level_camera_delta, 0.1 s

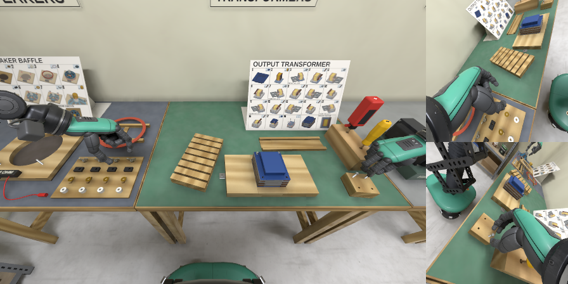R 524 441 280, 0 100 0, -100 0 0, 18, tips 15 30 124, 24 64 125, 6 63 125, -10 40 66, -22 39 59. L -265 350 280, 12 99 -12, -70 -1 -71, 26, tips 15 -18 125, 15 -75 126, 6 -43 74, -10 -40 66, -22 -39 60. Base. Head 0 42. Camera 516, 0 73 68, 100 0 0

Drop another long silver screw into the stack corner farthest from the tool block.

R500508501501500499501t500500500i500500501m500500500r500500500l500500500 L500500500500500500499t500500500i500500500m500500500l500500500 B500500500
